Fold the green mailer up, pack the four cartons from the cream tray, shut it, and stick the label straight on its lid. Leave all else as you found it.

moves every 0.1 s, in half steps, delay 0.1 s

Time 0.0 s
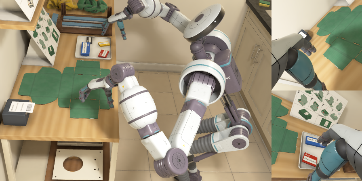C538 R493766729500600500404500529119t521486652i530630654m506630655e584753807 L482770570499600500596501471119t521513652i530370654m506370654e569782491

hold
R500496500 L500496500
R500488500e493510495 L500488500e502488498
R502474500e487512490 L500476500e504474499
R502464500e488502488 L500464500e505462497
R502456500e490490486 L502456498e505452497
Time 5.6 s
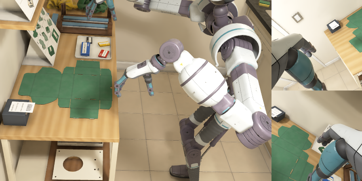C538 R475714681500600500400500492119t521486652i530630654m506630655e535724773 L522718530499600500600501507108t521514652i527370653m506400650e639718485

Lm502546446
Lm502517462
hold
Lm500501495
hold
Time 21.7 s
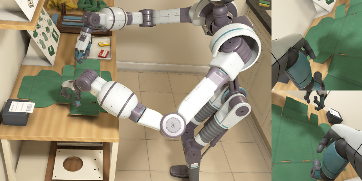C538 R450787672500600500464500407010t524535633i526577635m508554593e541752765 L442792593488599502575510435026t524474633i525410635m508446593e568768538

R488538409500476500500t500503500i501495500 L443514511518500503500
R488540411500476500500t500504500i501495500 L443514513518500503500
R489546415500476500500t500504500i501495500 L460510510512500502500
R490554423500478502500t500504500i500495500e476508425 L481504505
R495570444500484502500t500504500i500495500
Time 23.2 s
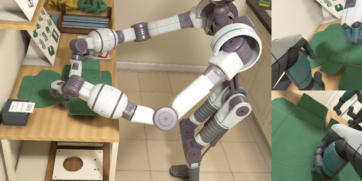C538 R446813644499600499490499401000t524549631i528563633m508554590e534761738 L430795596487598515575520436026t524474633i525410635m508446593e562768546

Ri503484491m500500496
Rm500500496
Rm500500496 L494502499
Rm500500496 L490502498
Rm500500496
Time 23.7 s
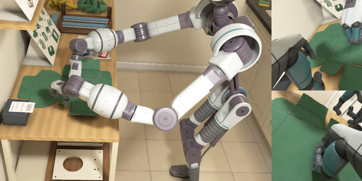C538 R446813644500600499490499401000t524549631i529563633m509554584e534761737 L429795596487598515575520436026t524474633i525410635m508446593e561768546

Rm500500496
Rm500501497
hold
Rm500502499
L496514499504500501500
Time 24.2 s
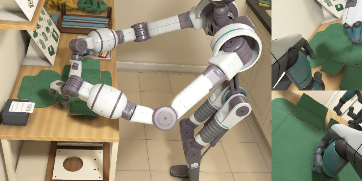C538 R446813644500600499490499401000t524549631i529563633m509555579e534761738 L429795596487598515575520436026t524474633i525410635m508446593e561768546

L496538499514500500500
L498558502520500501500
L497562508522498502500
L495542519512498502500
L494520536492500499500
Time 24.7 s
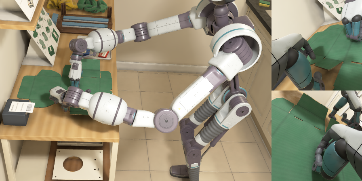C538 R446813644500600499490499401000t524549631i529563633m509556579e534761738 L429806598486595527575529440026t524474633i525410635m508446593e564774550

L493498541476500498500e481482503
L494490538470500499500e478474500
L496490526470500499500
L496488524470500497500
L496488526478500496500
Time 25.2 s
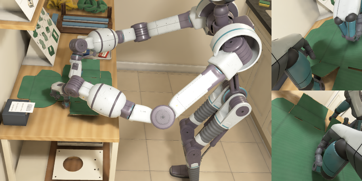C538 R446813644500600499490499401000t524549631i529563633m509556579e534761738 L428804605487599505575513435026t524474633i525410635m508446593e559769551

L495486532
L493486531500496500500
L493490531504488501500
L491494529504482503500t500499500
L491496529502480502500
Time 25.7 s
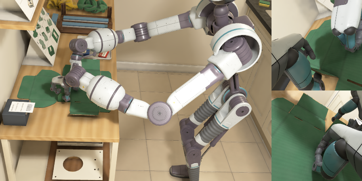C538 R446813644500600499490499401000t524549631i529563633m509556579e534761738 L427801613487599501579511440026t524474634i525410635m508446593e557769555

L493500529500480502500
L493504531500480502500t500499499
L493510531500480502500
L491514529500480502500t501499499
L494518527500480502500
